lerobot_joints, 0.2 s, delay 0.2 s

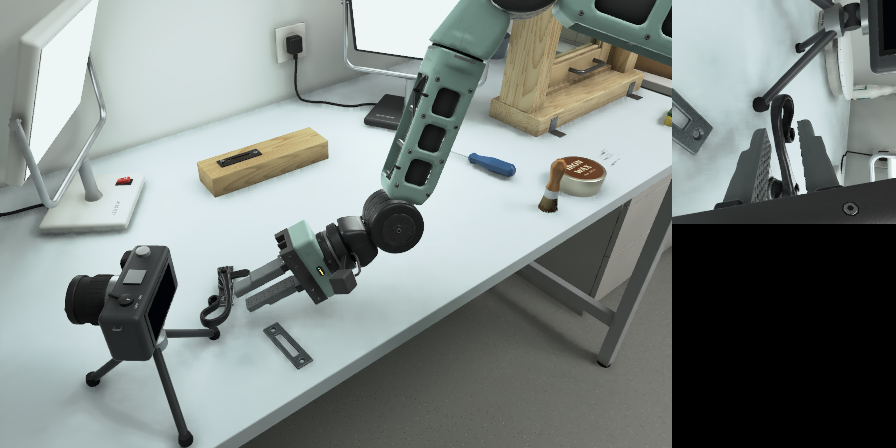R joints -29 68 24 100 -22 -44 73, 633 427 56, 35 85 -40, 15 37 92, 24. Torso joints 793. Camera 113 663 598, 64 -48 -60, -60 -80 -1
{"j1.pos": -28.5, "j2.pos": 68.2, "j3.pos": 24.2, "j4.pos": 99.7, "j5.pos": -22.4, "j6.pos": -44.1, "j7.pos": 72.6, "grip.pos": 22, "t1.pos": 792.6}

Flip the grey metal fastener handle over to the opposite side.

{"j1.pos": -29.9, "j2.pos": 73.5, "j3.pos": 25.0, "j4.pos": 92.5, "j5.pos": -23.2, "j6.pos": -44.4, "j7.pos": 73.0, "grip.pos": 22, "t1.pos": 792.7}
